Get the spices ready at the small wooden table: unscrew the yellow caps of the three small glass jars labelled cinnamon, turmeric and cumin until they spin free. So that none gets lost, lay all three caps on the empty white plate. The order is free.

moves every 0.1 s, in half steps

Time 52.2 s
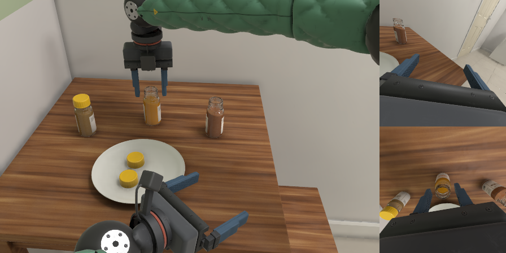C536 R477608432500600500599500511055e577535353 L517611352573517566567500426110e425595201

R499464496500498500500
R487444491504490503500
R468436486509480506500
R436452475514468511500
R405474465518458514500e423510466 L500496498
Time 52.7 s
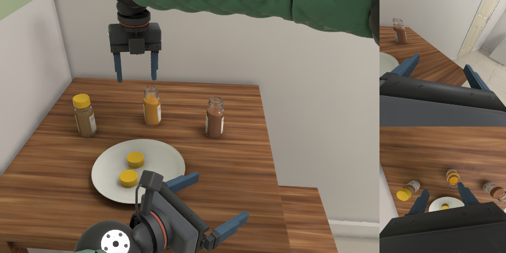C536 R467596429493600506596505529070e575529352 L517610352573517566567500426110e425595201

R390492460520456512500e412522458
R390494460522454511500
R405496465524454511500
R422494472525458509500
R441492478521466508500
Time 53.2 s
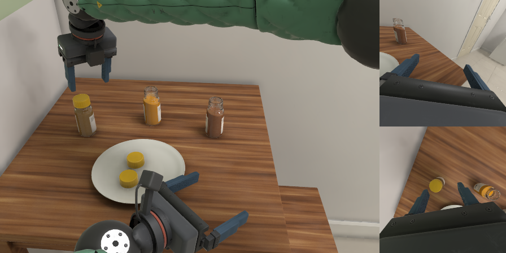C536 R441595421479596521576502565070e563528346 L517610352573517566567500426110e425595201

R459496482515474505500 L502496498
R481496492509486504500
hold
hold
R503496496500500500500
L500496498
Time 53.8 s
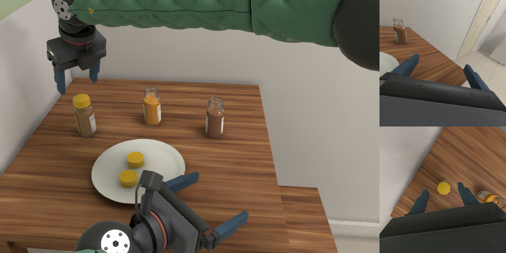C536 R436595420475594524570500572070e562528345 L517611352573517566567500426110e425595201

R503498495
R503510496
R503522496
R501536496
R501540496500500500488
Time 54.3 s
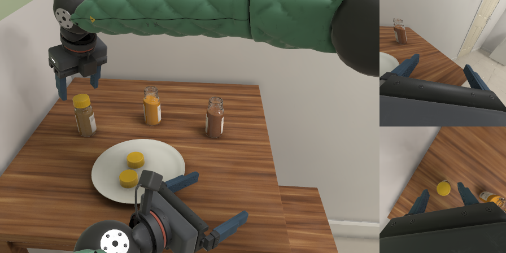C536 R436600420475594524570500572070e562531345 L516610352573517566567500426110e425595201

R503538496
R503526496
hold
R503498496
hold
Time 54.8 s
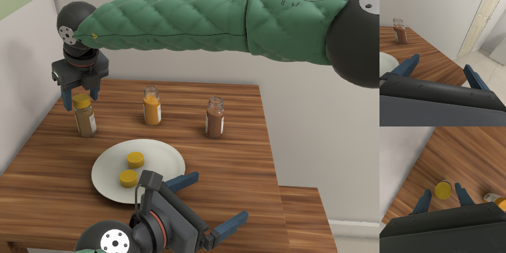C536 R436607419476594524570500572058e561534345 L516610352573517566567500426110e425594201

R503496496500500500460
R501496496500500500460
R501496496500500500461 L502498498
hold
hold
R502496498
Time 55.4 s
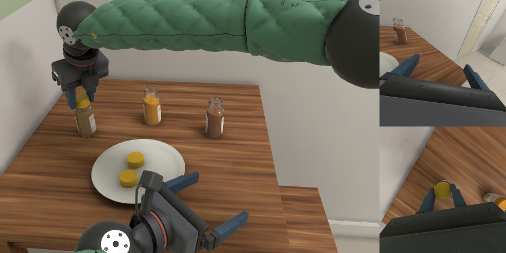C536 R436606419476594524570500572038e561535345 L517611352573517566567500426110e425595201

hold
hold
R503496496
hold
R503488496
